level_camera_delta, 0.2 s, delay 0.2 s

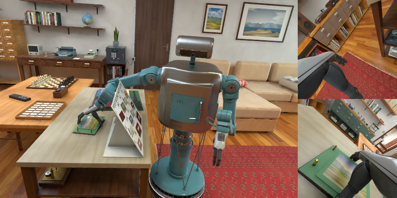R -327 577 1018, 0 100 0, -100 0 7, 96, tips 16 -22 117, 21 117 117, 4 115 121. L 398 629 841, 4 99 16, 26 -17 95, 96, tips 15 12 123, 21 -106 124, 4 -106 125. Base. Camera 1388, 2 36 93, 100 -6 0

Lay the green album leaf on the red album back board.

R485498499500500500500t498503501i500494502m500494501 L500500500 B500500500
